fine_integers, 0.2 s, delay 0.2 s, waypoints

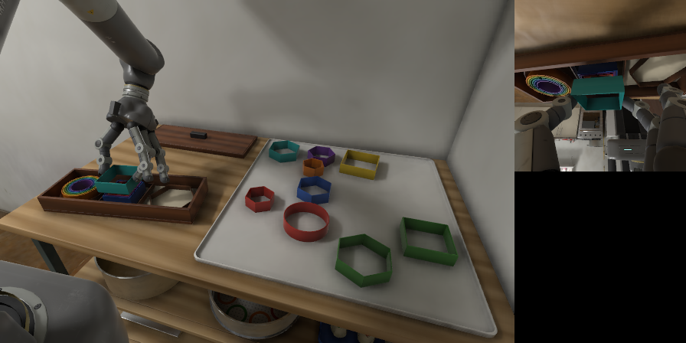R 519 198 90, -59 4 -81, -10 -99 2, 78, tips 0 -52 176, 30 104 172, 0 49 178, -30 103 173. Base. Camera 15 -272 458, 82 21 -53, 24 -97 -2
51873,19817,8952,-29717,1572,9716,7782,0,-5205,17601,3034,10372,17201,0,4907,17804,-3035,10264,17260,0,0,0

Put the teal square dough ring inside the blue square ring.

51826,20011,7752,-29734,1532,9731,6339,0,-4768,17539,3034,10342,17218,0,4179,17726,-3034,10294,17245,-13,0,1
